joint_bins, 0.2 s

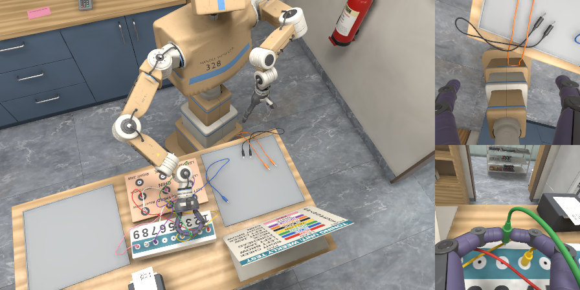R joints 78 65 -108 89 3 -51 -165, 577 -572 125, 80 -47 -36, -48 -87 7, 6, tips 0 -13 130, 0 10 130. L joints 118 -14 -102 78 -76 29 -87, 347 -18 188, 0 0 -100, 0 -100 0, 126, tips 0 75 146, 0 -74 147. Torso joints 529. Base. Camera 806 -690 1310, -34 33 -88, 65 76 3

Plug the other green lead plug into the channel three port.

123 124 124 123 136 129 128 0 128 128 128 128 128 128 128 128 128 128 128 128 128 255 128 128 128 128 128 128 128 128 128 128
